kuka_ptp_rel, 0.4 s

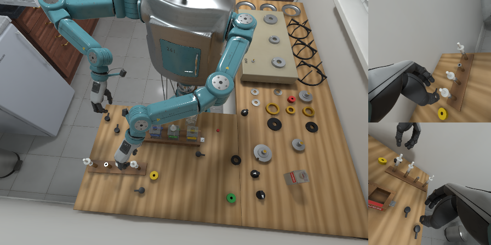R joints 112 58 -113 128 53 -70 85, 471 -233 181, 0 0 -100, 100 -9 0, 30, tips 15 25 124, 24 69 125, 7 69 125. L joints 93 2 -86 55 61 -62 42, 653 -23 188, 0 0 -100, -96 28 0, 30, tips 15 -24 124, 24 -69 126, 6 -70 126. Torso joints 319. Base. Camera 750 233 893, -40 -14 -90, -33 94 1

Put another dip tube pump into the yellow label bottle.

R: GRIP(29.3)
L: PTP_REL {A1 -2.02, A2 0.09, A3 -0.53, A4 -0.49, A5 -1.63, A6 1.58, A7 0.78}
L: GRIP(30.2)
